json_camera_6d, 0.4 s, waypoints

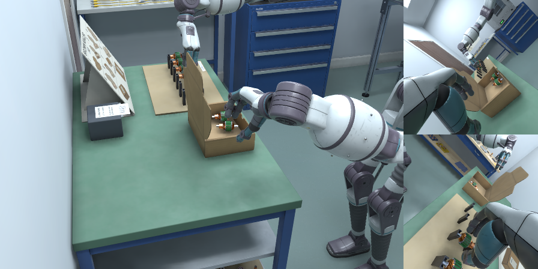R -62 -278 1661, -22 79 58, 23 62 -75, 45, tips 22 25 154, 33 91 155, 9 91 155. L 99 -28 1150, -42 59 69, 24 80 -55, 62, tips 21 -17 153, 34 -99 154, 9 -99 154. Base. Camera 1656, 0 -84 -55
{"right": {"position": [-0.062, -0.278, 1.661], "rotation": [0.948, 0.036, 0.315, 0.227, 0.616, -0.754], "gripper": 0.045, "thumb": [0.022, 0.025, 0.154], "index": [0.033, 0.091, 0.155], "middle": [0.009, 0.091, 0.155]}, "left": {"position": [0.099, -0.028, 1.150], "rotation": [0.877, 0.064, 0.477, 0.240, 0.802, -0.547], "gripper": 0.062, "thumb": [0.021, -0.017, 0.153], "index": [0.034, -0.099, 0.154], "middle": [0.009, -0.099, 0.154]}, "base": [0.000, 0.000, 0.000]}

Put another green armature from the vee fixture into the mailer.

{"right": {"position": [-0.061, -0.253, 1.677], "rotation": [0.960, -0.018, 0.280, 0.222, 0.659, -0.718], "gripper": 0.045, "thumb": [0.021, 0.026, 0.153], "index": [0.034, 0.090, 0.155], "middle": [0.009, 0.091, 0.155]}, "left": {"position": [0.099, -0.029, 1.149], "rotation": [0.876, 0.064, 0.477, 0.239, 0.803, -0.547], "gripper": 0.062, "thumb": [0.021, -0.017, 0.153], "index": [0.034, -0.099, 0.155], "middle": [0.009, -0.099, 0.154]}, "base": [0.000, 0.000, 0.000]}
